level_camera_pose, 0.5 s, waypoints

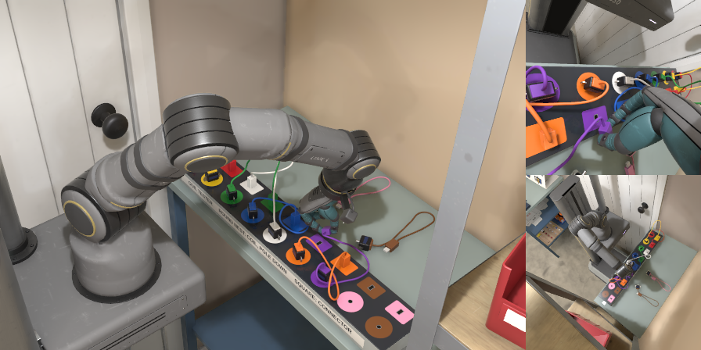R 124 905 915, 36 93 8, -88 30 37, 5, tips 12 27 105, 14 50 105, 5 38 53. Base. Camera 1838, 1 65 76, 100 -1 0
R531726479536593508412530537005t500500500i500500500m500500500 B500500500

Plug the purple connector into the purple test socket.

R531724479532594485406533503000t501509498i501491497
